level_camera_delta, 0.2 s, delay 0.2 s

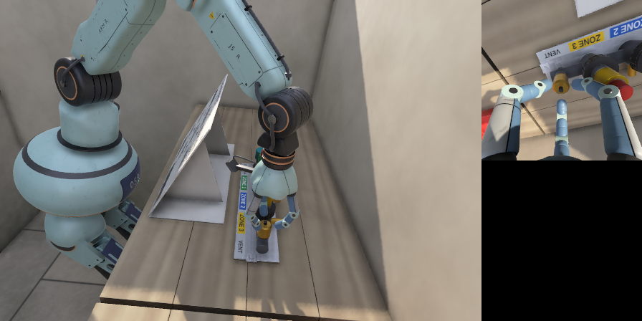R 92 428 449, 0 100 0, 78 0 63, 36, tips 0 -26 146, 23 13 146, -23 13 146. Base. Camera 521, 4 53 85, 100 -8 0

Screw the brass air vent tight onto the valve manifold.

R500512500500438500499t500500500i500500500m500500500
